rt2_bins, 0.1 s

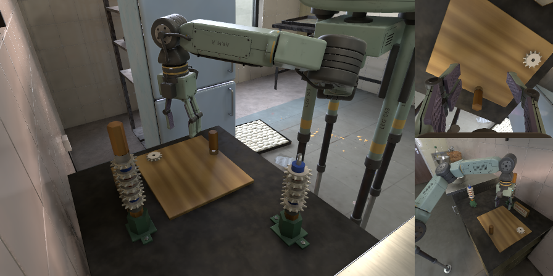R 709 -198 171, -1 1 -100, 27 -96 -1, 70. Base. Camera 1101 343 525, -57 -64 -51, -73 69 -5

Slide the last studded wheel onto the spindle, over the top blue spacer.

0 132 111 121 128 128 130 106 128 128 128
